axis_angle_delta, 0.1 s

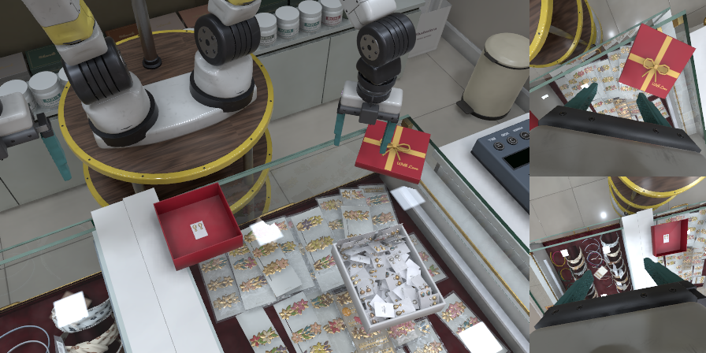R 469 -318 290, 0 0 -100, 0 100 0, 110. L 470 298 91, 0 0 -100, 62 79 0, 86. Camera 1000 -177 861, -55 26 -79, 42 91 0

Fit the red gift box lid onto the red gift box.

right position: 0.0 0.0 0.0; rotation: -0.65 -0.76 0.04 0.1
left position: -0.2 5.1 -0.8; rotation: 0.05 -0.01 -1.00 4.5
